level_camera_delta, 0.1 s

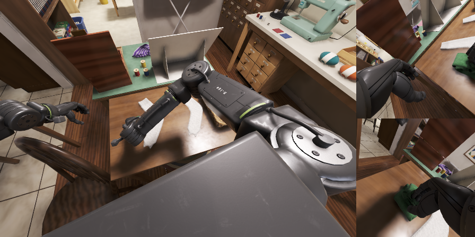R -229 562 267, -13 99 7, -39 -11 91, 20, tips 12 23 104, 17 56 105, 3 56 105, -10 55 102, -24 56 92. L -412 455 273, 10 99 1, 1 1 -100, 40, tips 12 -13 104, 17 -65 105, 3 -65 105, -10 -66 102, -23 -68 91. Base. Head -25 59. Camera 606, 0 86 51, 100 0 0

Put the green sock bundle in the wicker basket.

R511501471499499499524t500487500i500513500m500512500r500512500l500513501 L500500500500500500501t500500500m500500500r500500500l500500500 B500500500 E500500
